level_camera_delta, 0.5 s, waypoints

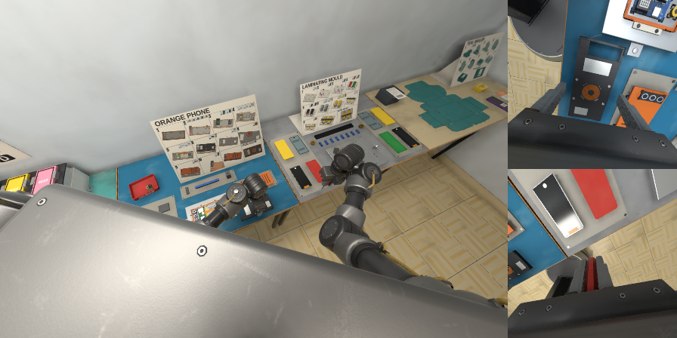R 328 701 343, 0 100 0, 99 0 11, 16. L 6 798 280, 0 100 0, -38 0 93, 94. Base. Camera 841, 0 86 51, 100 0 0

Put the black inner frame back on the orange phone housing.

R500500500500500500485 L499531500 B500500500
